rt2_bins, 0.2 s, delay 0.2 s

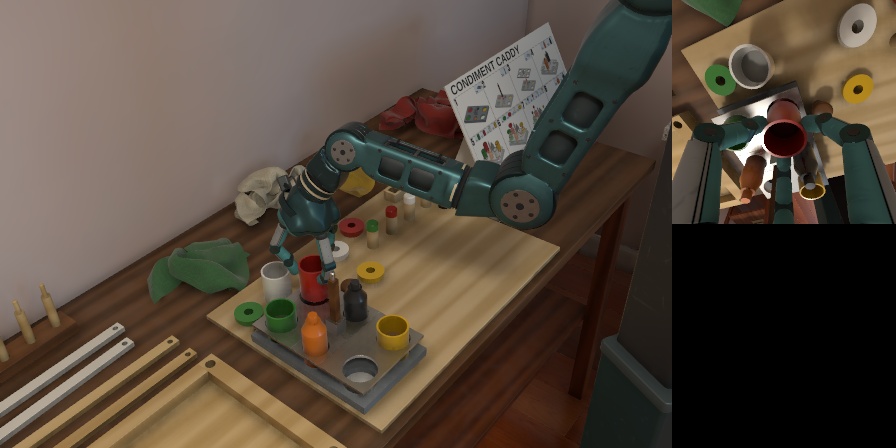R 373 332 116, 0 0 -100, -39 -92 0, 45, tips 0 -31 151, 27 16 151, -26 15 151. Base. Camera -532 614 887, 76 -28 -59, -37 -93 -5

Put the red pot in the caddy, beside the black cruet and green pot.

0 128 128 123 127 127 128 203 128 128 128 128 128 128 128 128 128 128 128 128
